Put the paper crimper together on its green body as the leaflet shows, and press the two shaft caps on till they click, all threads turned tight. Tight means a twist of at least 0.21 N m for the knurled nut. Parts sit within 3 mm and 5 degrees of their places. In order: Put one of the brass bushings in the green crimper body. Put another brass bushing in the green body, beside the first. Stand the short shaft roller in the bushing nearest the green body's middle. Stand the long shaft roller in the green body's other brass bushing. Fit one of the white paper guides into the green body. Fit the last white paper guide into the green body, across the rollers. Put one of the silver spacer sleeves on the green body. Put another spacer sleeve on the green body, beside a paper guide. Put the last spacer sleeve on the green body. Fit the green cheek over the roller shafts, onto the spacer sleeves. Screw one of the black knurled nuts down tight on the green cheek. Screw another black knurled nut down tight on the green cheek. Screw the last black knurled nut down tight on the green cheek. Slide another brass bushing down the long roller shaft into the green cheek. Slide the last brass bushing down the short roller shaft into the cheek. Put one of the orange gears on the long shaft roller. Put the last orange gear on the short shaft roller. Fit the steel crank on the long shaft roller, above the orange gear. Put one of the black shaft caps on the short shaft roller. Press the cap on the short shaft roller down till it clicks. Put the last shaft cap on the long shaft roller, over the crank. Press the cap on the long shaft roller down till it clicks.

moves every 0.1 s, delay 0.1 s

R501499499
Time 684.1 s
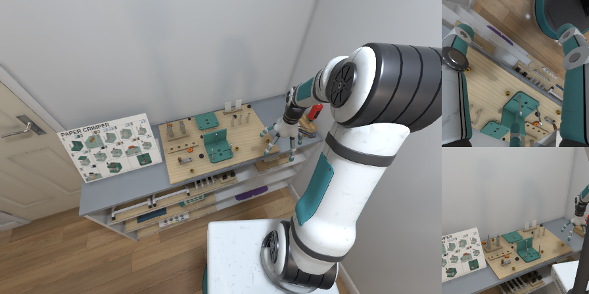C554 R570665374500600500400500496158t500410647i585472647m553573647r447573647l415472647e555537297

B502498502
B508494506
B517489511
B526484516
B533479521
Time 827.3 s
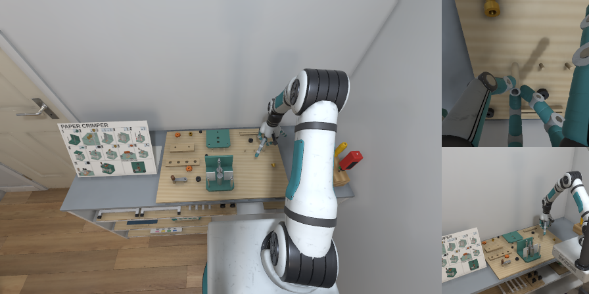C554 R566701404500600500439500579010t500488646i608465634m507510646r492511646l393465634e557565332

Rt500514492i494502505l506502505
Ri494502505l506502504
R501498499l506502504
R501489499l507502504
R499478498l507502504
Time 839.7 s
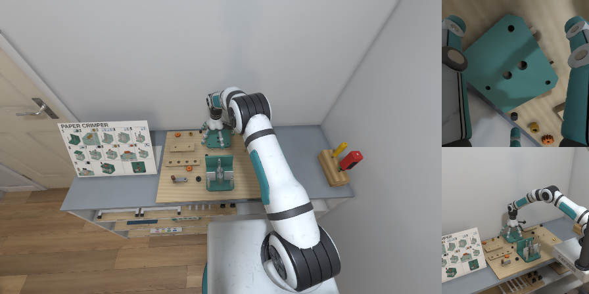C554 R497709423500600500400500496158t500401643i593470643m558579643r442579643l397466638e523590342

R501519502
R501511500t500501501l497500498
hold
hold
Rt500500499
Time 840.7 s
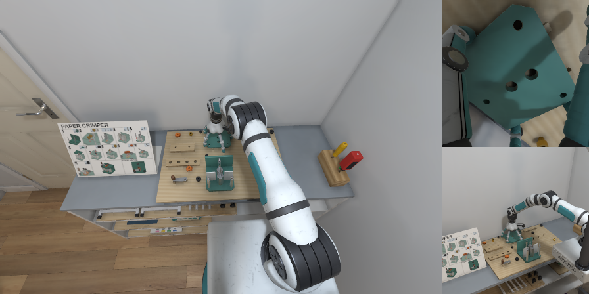C554 R498717425500600500400500496156t500413646i611464630m550569647r450570646l397466638e523598344

Rt500507504i500500501m497493503r504492503l491498493
Rt500518506i498501503m491485505r509484505l494499495
Rt500526506i494502505m487480505r513480505l497500498
Rt500525505i494502505r511481504l501501501
Rt500526504i494502505m490481503r510480503l504502503
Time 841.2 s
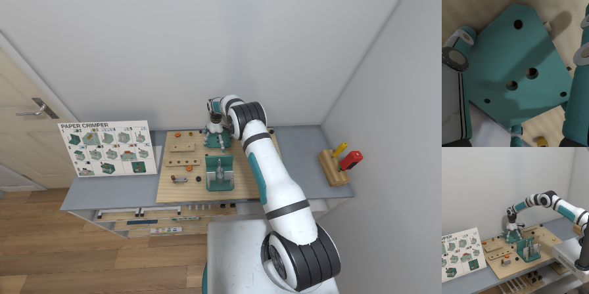C554 R498717425500600500400500496152t500413648i607465634m547568648r453569647l398466638e523598344

Ri494502505m492481503r509479503l502502502
Ri494502505r508479503l502501501
Rt500525504i494502504m493481503l501501501
R501497499i494502504r507478503
R501488499i495502503m494480503l502501501
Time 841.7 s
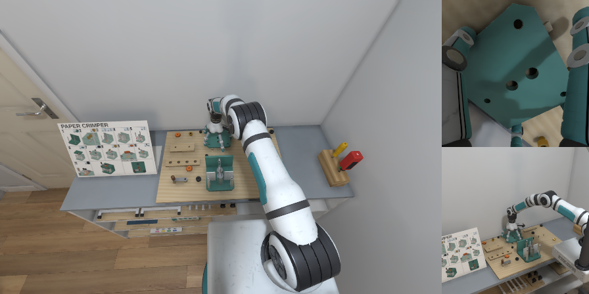C554 R498717425500600500400500496152t500413647i599468640m547567648r453568647l400468640e523598344

R501476497i494502503r506478503l500500499
R501461487
R502452474i495502502m495481503r506478503l503501502
R502451463i495502502r506478503l507502504
R503456455
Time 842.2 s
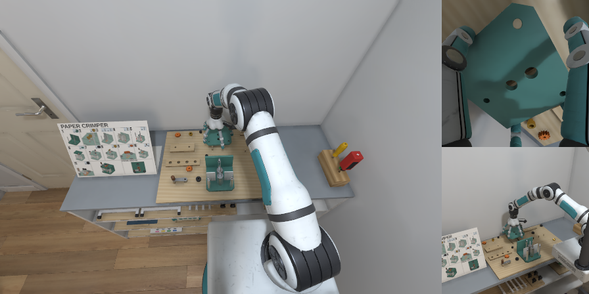C554 R498701418500600501400500496152t500413647i592470644m547567648r452567647l403469641e524583339

R503461450m496480503r505478503l503501501
R503464447m497480503l502501501
R503467445l502501501
R503470444
R503473443r504477503l502500501
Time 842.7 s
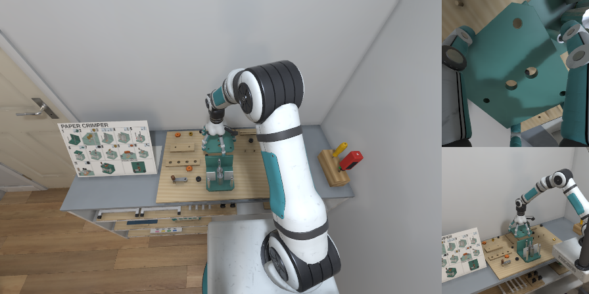C554 R499683391500600501400500496152t500412647i589471645m547566648r452567647l409471645e527555320

R504476442
R503481442m498480502r503477503
R503489446
R502502463
R502512482m499480502r503477503
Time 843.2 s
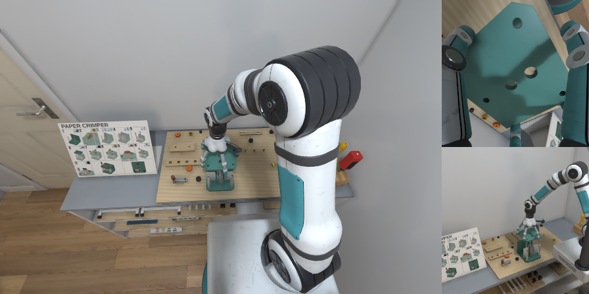C554 R500674362500600501400500496151t500412647i589471645m547566648r452566648l411471645e531539299

R501510494
Rm500480502r502477502
hold
hold
Rm500481502r500478502
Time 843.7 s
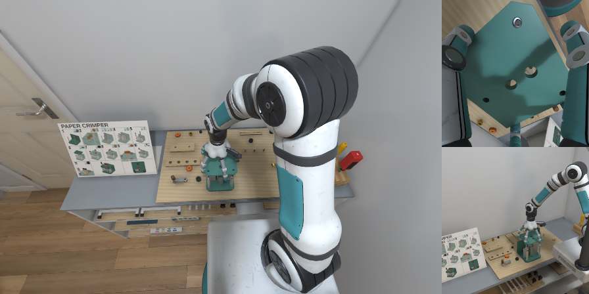C554 R500678360500600500400500496151t500411646i589471645m548565648r452566648l411471645e530539299

R501499499
R500507499
R499515498t500528505m501481502
R500519498
R501517499
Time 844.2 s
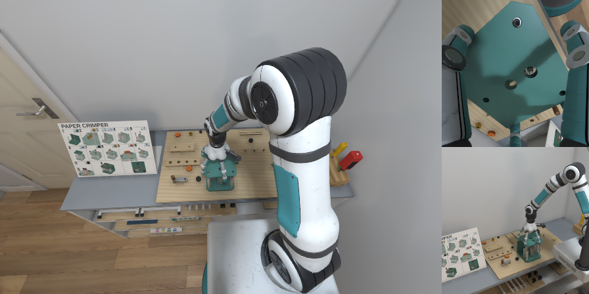C554 R500684359500600500400500496151t500411646i589471645m548565648r452566648l411471645e528542302

R501509499m502481502r499478502
R501501499
hold
Rm503481502r498478502
hold
R501500499
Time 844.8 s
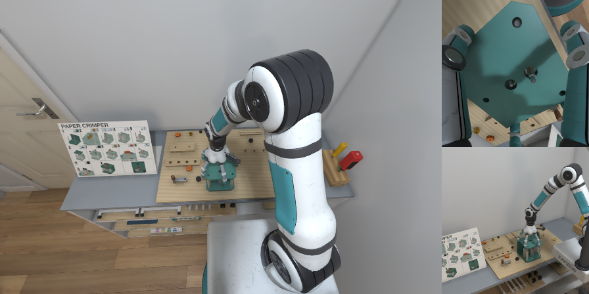C554 R500687359500600500400500496152t500411646i589471645m548565648r451566648l411471645e527543304

R501502499
R501503499m504481501
R501503500
R501504499
R501503499m505481501r497477501
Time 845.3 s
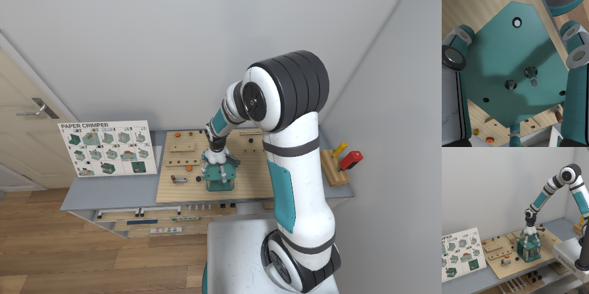C554 R500690360500600500400500496152t500411646i589471645m548565648r451566648l411471645e526544306

R501503499
R501503499
R501503499
R501503499
R501504499
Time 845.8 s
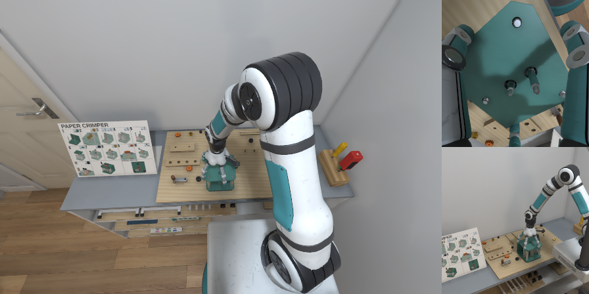C554 R500692359500600500400500496152t500411646i589471645m549565648r451565647l411471645e526545308

R501497499
hold
hold
hold
hold
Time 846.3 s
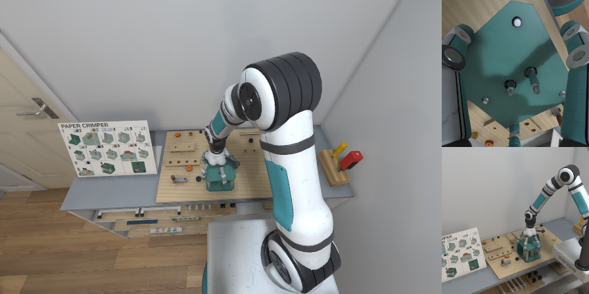C554 R500692359500600500400500496153t500411646i589471645m550565648r451565647l411471645e526545307

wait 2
R502498500
R501498501t500530506r497479502
R500498500
hold
R500498498
R500499497
R502499497
R503498499
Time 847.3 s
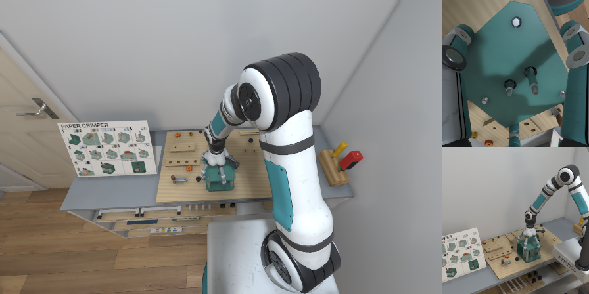C554 R499692359500600500400500496153t500411646i589471645m550565648r450565648l411471645e525545307

R504497500
R503498500
R501498500
R501499500
R501500499
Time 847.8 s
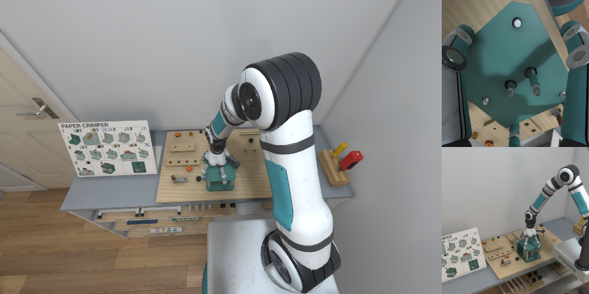C554 R500693359500600500400500496153t500411647i589471645m551566648r450566648l411471645e526546308

R501502499
R501502499
R501501499
hold
hold
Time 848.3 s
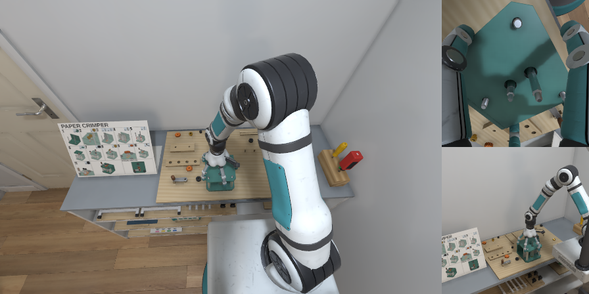C554 R500694359500600500400500496153t500411647i589471645m551566648r450566648l411471645e525546309

R501499499t500524505m499483502r500480502
Rm500485502r499482502
Rt500517504i499500501m500494502r499491502l502501500
Rt500507503i497501502m503501501r497500501l503501501
Rt500500501m503506499r497506499l503501501
Rt500499500i497501501r498506499
Rm501503499
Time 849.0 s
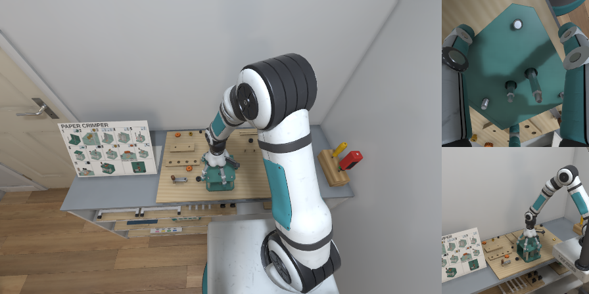C554 R500694359500600500400500496158t500410647i587472646m552570647r447570647l414472646e525547309

hold
hold
R501491499
R501484499
R501481499
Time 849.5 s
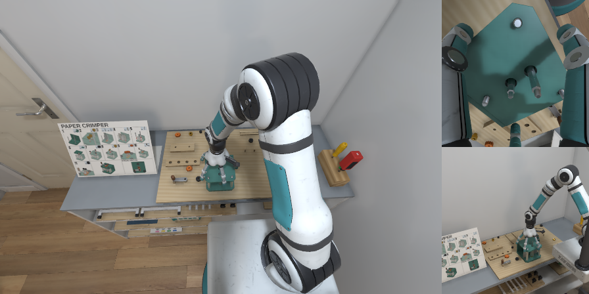C554 R499692359500600500400500496158t500410646i585472647m553572647r447573647l414472646e525546308

R501484499
R501490499
hold
hold
hold
R503492501500499501500t500504500i496501500m498498500r502497500l504501500
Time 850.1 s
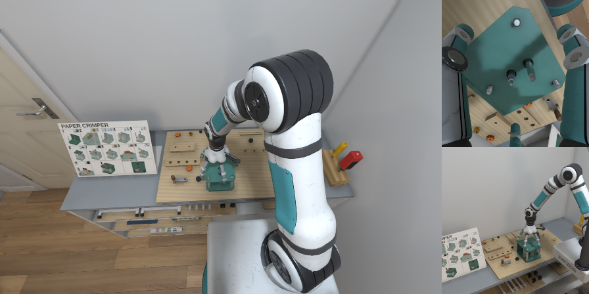C554 R499687360500600500400500496158t500410647i585472646m553572647r447573647l414472646e527543304

R506484505500498501500t500507500i493502500m496495500r504494500l507502500
R514482514500493500500t500510500i491503500m494492500r506492500l509503500
R521485525500488500500t500510500i491503500m494492500r506492500l509503500
R527492533500485500500t500508500i490503500m494492500r506492500l510503500
R531498538500483500500t500506500i490503500m494492500r506491500l510504500
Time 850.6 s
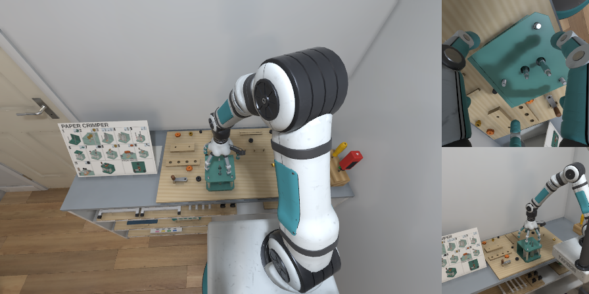C554 R506680368499600500401499483140t500423647i574476647m546563647r454563647l426476647e532542306

R532503539500482500500t500505500i489503500m494491500r506491500l511504500
R532507538501482500500t500506500i489504500m494491500r506491500l511504500
R532510538501482499500t500507500i489504500m494491500r507491500l511503500
R532511537501483499500t500507500i489504500m493491500r507491500l511503500
R531513537501483500500t500508500i489503500m493491500r507491500l511503500
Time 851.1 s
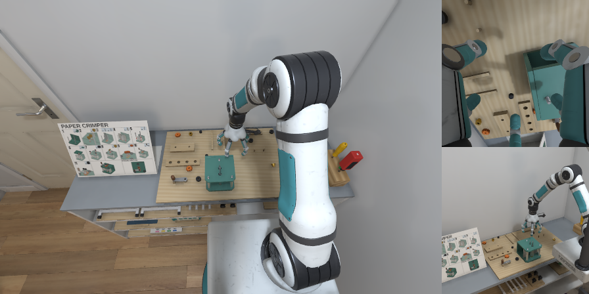C554 R521683387499600499411499454115t500431647i559481647m538551647r463551647l440481647e537549316

R531514537501483500500t500508500i489503500m493491500r507491500l511504500
R530516537501483500500t500509500i489504500m493491500r507491500l511504500
R530517536501483500500t500509500i489504500m493491500r507491500l511504500
R530519535501483500500t500509500i489504500m493491500r507490500l511504500
R529521534501484500500t500510500i489504500m493490500r507490500l511504500
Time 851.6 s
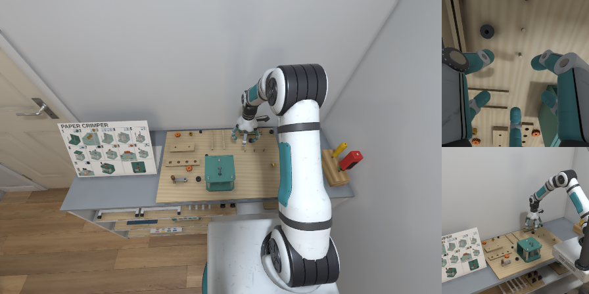C554 R537692407499600499430499428083t500444647i543486647m527538647r473538647l457486647e543562330

R525523530501486500500t500510500i489504500m493490500r507490500l511504500
R520524525501489500500t500511500i489504500m493490500r507490500l511504500
R513521515501493499500t500511500i494502500m496495500r503495500l506502500
R506517505t500511499i495501499m496495499r503495499l505501499
R501509500t500511499
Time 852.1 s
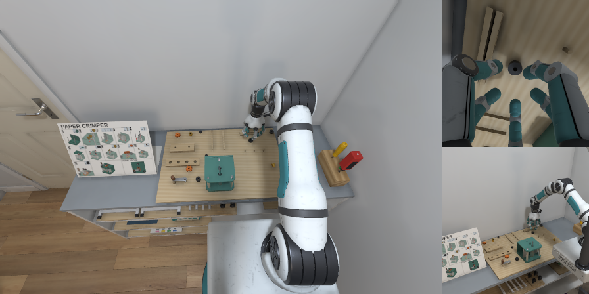C554 R549704421500600499449499414050t500461647i528491647m518525647r482524647l472491647e549579341

Rt500506500i498500500
R500499499t500504500r501499500
Ri498501499m498497499r502498499l502501499
R501501499500499501500i500501500m500499500r501500500l500500501
R501510498500495501500t500503499i496501498m498497499r502497499l503501499
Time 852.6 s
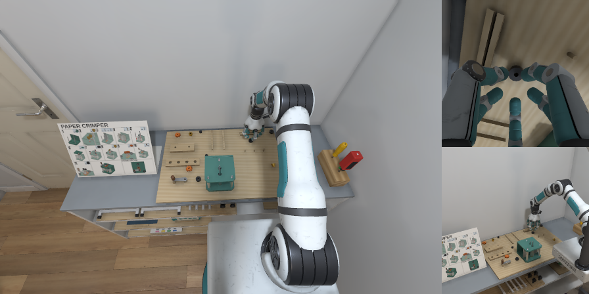C554 R549707422500600500449500414037t500471646i525492646m515521646r485521646l475492646e549581342

R501519498500492500500t500510496i487504494m493490494r508489494l512504494
R501525498500494500500t500499500i500499500m500501500r499500500l501500500
R500523499501497500500t500498501i505499502m503504502r497504502l497499502
R500514498
Rt500500501
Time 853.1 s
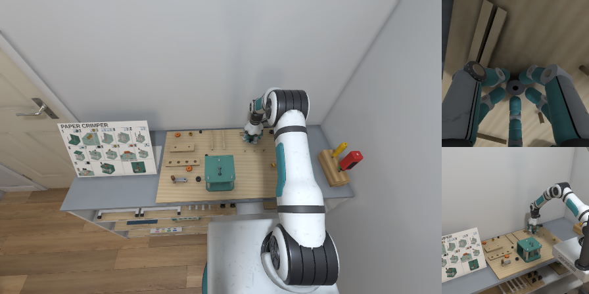C554 R549718422500600500457500410034t500473646i523493646m514520646r486520646l477492646e549587344

R501499499
Rl499500500
Rt500501500i499500500m499499500r501499500l501501500
Rt500504500i495501500m497496500r503496500l504502500
Rt500505500
Rt500505500i496501500m497496500r503496500l505501500
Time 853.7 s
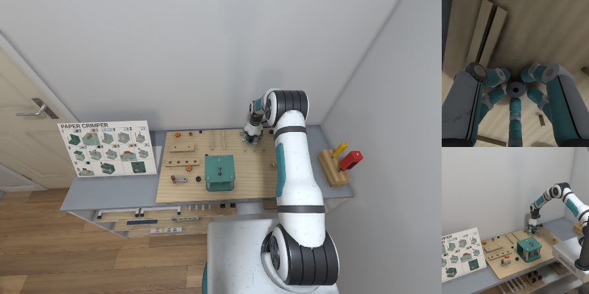C554 R549718422500600500457500410034t500475646i524492646m515520647r485520647l476493647e549588345

Rt500505500i496501500m497496500r503496500l505501500
Rt500504500i496501500m497496500r503496500l505501500
Rt500503499i496501498m497496498r503496498l504501498
Rt500509495i488504493m492488492r508489492l513504492
Rt500515491i480507487m487482486r513482486l521507486
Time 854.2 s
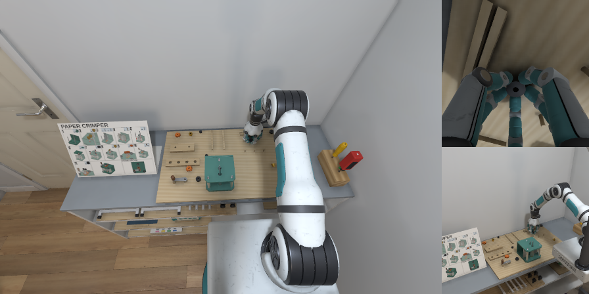C554 R549718422500600500457500410025t500480647i520494647m512517648r488516648l481494647e549588345

Rt500516490i478507486m486481485r514481485l522507485
Rr513482487
Ri479507487l521507487
hold
hold
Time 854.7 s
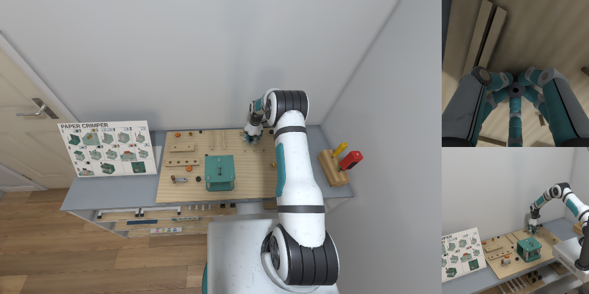C554 R549718422500600500457500410022t500481646i519494646m511515646r489515646l483494646e549588345

R500489498
R498478496500499500500
R488469486500497500500
R478465474500494500500
R470464467500491500500
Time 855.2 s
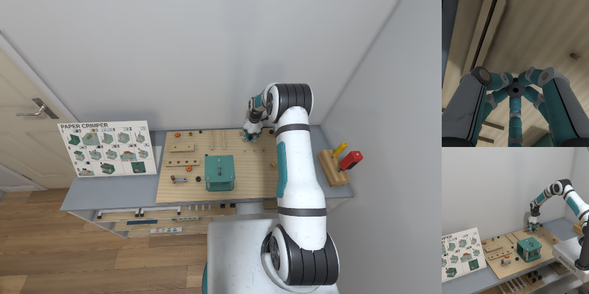C554 R544707416500600501461500408022t500481646i519494646m511515646r489515646l482494646e546576339

R467467463500490500500
R464470461499490500500
R464472460499490500500
R464474459499489501500
R463475458499489501500
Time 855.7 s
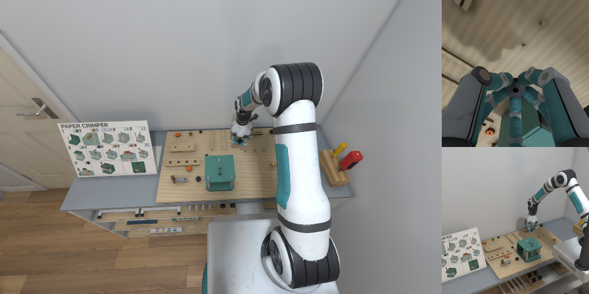C554 R527692398500600501478501403022t500481646i519494646m511515646r489515646l482494646e539559327

R462477458499489501500
R462479458500489500500
R463484459500489500500
R466490462499490501500i479506487
R478503474499494501500
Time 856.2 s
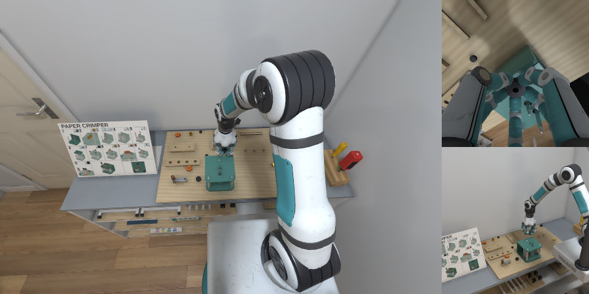C554 R506682376500600501498501400022t500481646i519494646m511515646r489515646l482494646e532546311

R490512487499497501500
R497511496
hold
R501499499
hold
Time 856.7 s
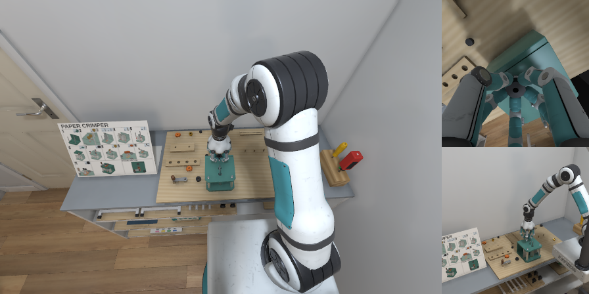C554 R502685371499600500502500400022t500481646i518494646m511515646r489515646l482494646e528546309

hold
R501500499
R502501499
R502503499
R501504499
R501505499
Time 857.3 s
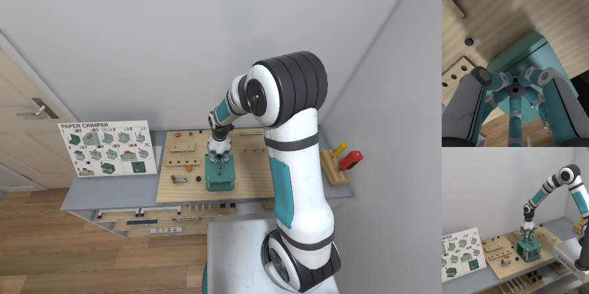C554 R502686371499600500502500400022t500481646i518494646m511515646r489515646l482494646e528546310

R501505499
R501504499
R501504499
hold
hold
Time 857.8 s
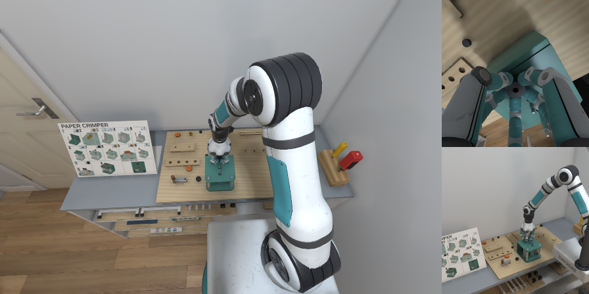C554 R502689371499600500502500400022t500481646i518494646m511515646r489515646l482494646e528547311

hold
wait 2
R501499500497522498500
R501499501493543497500t500516491i479505488m488481486r513483487l521506487
R501499500494552497500
R501499500498553497500
